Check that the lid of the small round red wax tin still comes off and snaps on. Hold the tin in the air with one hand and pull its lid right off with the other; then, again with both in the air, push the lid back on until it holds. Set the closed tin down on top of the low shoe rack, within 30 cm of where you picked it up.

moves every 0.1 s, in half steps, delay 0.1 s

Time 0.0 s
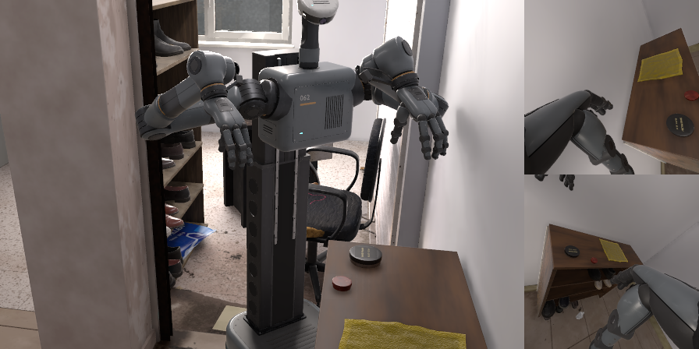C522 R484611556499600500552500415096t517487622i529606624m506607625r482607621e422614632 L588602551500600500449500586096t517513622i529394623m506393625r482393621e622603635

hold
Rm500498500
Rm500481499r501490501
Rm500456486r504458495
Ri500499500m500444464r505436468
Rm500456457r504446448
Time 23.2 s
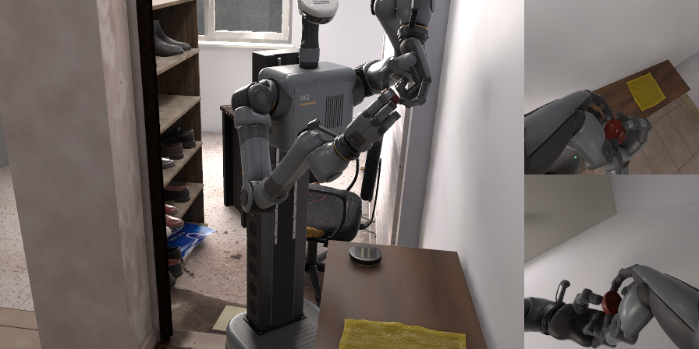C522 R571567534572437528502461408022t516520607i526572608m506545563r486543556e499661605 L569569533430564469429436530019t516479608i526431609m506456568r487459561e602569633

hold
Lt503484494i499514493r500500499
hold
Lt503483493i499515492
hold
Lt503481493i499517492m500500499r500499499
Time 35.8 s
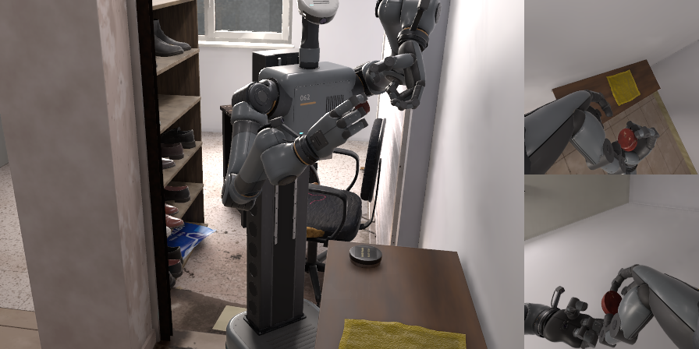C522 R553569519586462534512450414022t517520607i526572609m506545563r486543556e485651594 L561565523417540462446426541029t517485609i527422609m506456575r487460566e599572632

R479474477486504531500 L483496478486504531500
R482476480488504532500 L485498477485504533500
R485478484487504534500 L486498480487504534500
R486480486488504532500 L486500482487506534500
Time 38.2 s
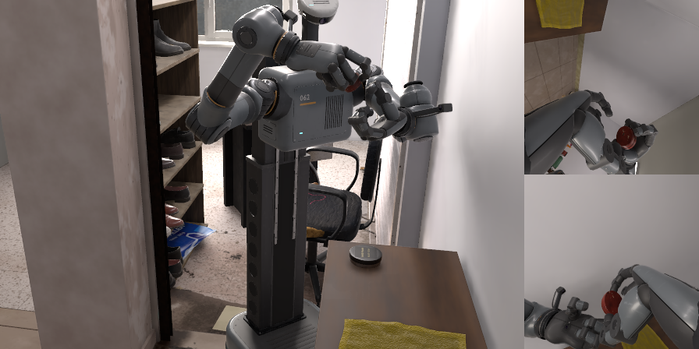C522 R546559513565575517558467426022t517520607i526572609m506545563r486543556e468597577 L550566516436426479545442568030t517486609i527422609m506456575r487460566e605612630

R503500503 L501498503
hold
hold
Lm500505500
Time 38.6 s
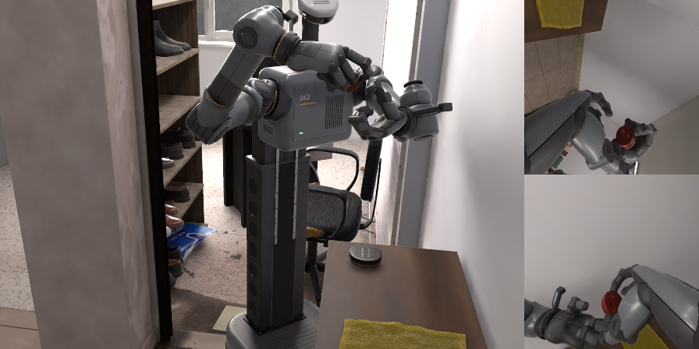C522 R546560513565574517558467426022t517520607i526572609m506545563r486543556e468597577 L550566516436426480545442568030t517486609i527422609m506456575r487460566e605612630

Lm500501505
Lm500500506
Lm500499507
Lm500500506
Lm500501505
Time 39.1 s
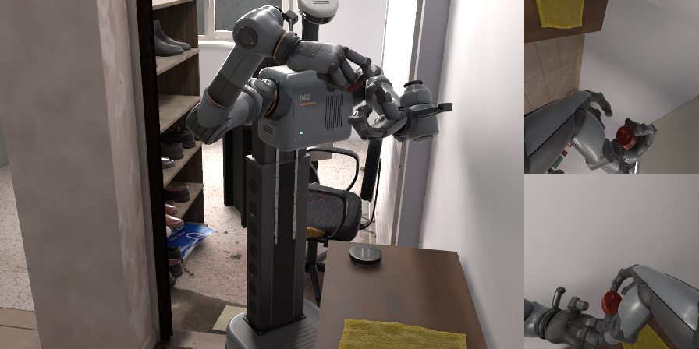C522 R546560513565574517558467426022t517520607i526572609m506545563r486543556e468597577 L550566516436426479545442568029t517486609i527422609m506458581r487460566e605612630

Lm500501505
Lm500501504
Lm500501504
Lm500501504
Lm500501505
Lm500501505
Lm500500505
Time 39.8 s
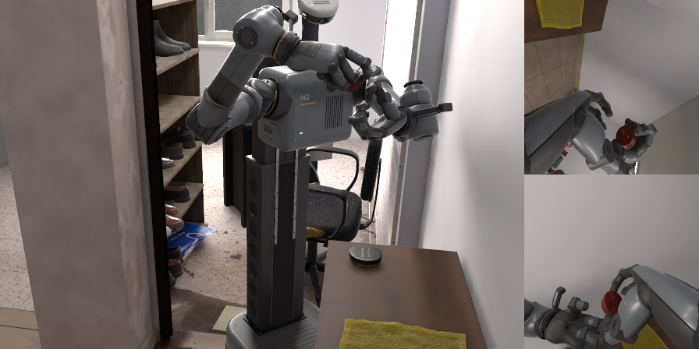C522 R546560513565574517558467426022t517520607i526572609m506545563r486543556e468597577 L550566516436426479545442568028t517486609i527422609m506460592r487460566e605612630

L494494498m500500505
L487488495m500500505e496478494
L485484494m500500505e498472495
L490484494m500499505e496474494
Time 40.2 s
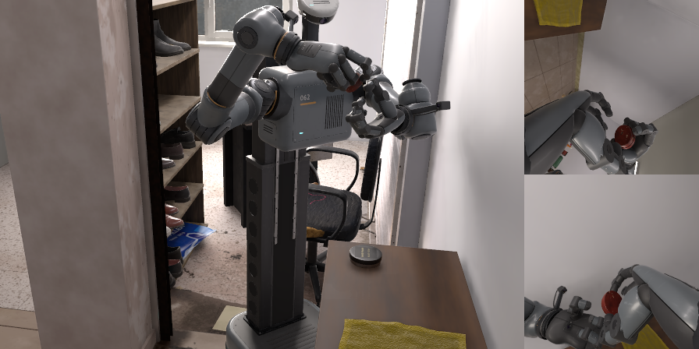C522 R546560513565574517558467426022t517520607i526572609m506545563r486543556e468597577 L549564515436426480545442568028t517486609i527422609m506460599r487460566e604610630

L489484496m500499505e494480498
L491488496m500499505e496482499
L494490500m500499505e501486498
L496492499m500499505e500488500
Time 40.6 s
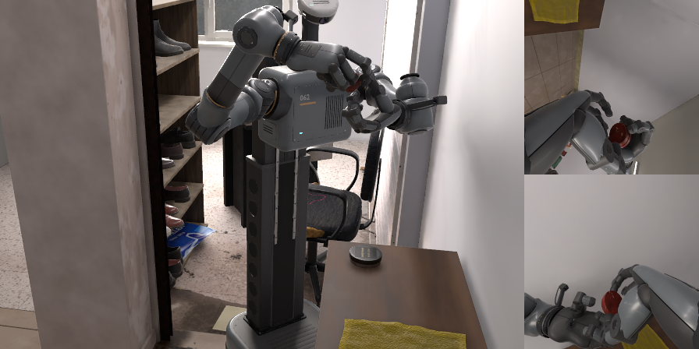C522 R546560513565574517558467426022t517520607i526572609m506545563r486543556e467597577 L546561514436426479545442568029t517486609i527422609m506459605r487460566e603605629

L496494500m500499505
L496496500m500498505
L498498499m500498504
hold
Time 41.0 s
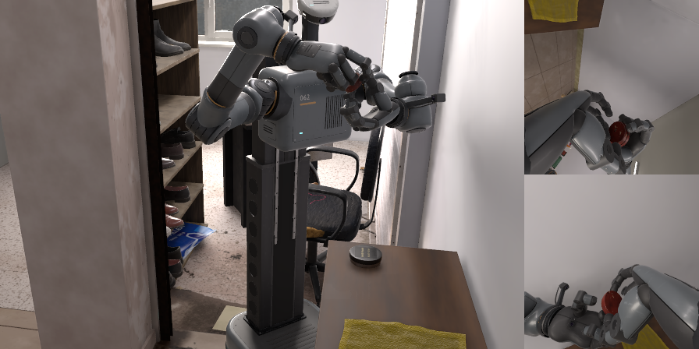C522 R546559513565574517558467426022t517520607i526572609m506545563r486543556e468597577 L545560514436426480545442568030t517486609i527422609m506457611r487460566e603603629

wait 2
L499498502
L497496501
L498496499
Lm500500501
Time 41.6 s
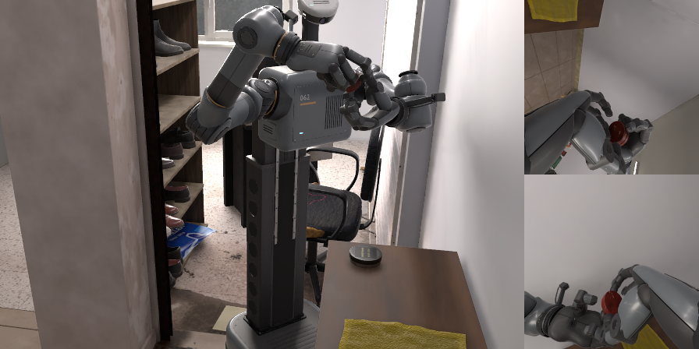C522 R546560513565574517558467426022t517520607i526572609m506545563r486543556e468597577 L545560514436426479545442568030t517486609i527422609m506457613r487460566e603603629

hold
Lm500499502
Lt500497499i500503500m500503489
Lt500497500i500502500m500501464
